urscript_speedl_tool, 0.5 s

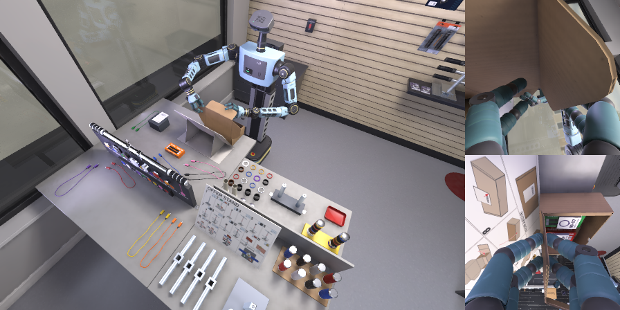R -213 951 1164, 44 83 -34, 59 2 81, 0, tips 19 -4 131, 19 9 131, -19 9 131, -19 -4 131. L -23 903 1105, -98 -15 -14, 12 -98 17, 41, tips 19 29 131, 19 -29 131, -19 -29 131, -19 38 130. Base. Camera 1930, 2 79 62, 100 -3 0

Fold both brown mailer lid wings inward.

speedl(in_tool([0.001, 0.000, 0.000, 0.00, 0.00, 0.00]), a=5) # right
rq_move(255) # right
set_thumb([0.000, 0.000, 0.000]) # right
set_index([0.000, 0.000, 0.000]) # right
set_middle([0.000, 0.000, 0.000]) # right
set_ring([0.000, 0.000, 0.000]) # right
speedl(in_tool([-0.001, 0.016, -0.012, 0.09, -0.03, -0.08]), a=5) # left
rq_move(159) # left
set_thumb([0.000, 0.000, 0.000]) # left
set_index([0.000, 0.000, 0.000]) # left
set_middle([0.000, 0.000, 0.000]) # left
set_ring([0.000, -0.013, 0.001]) # left
set_base([0.000, 0.000, 0.000])
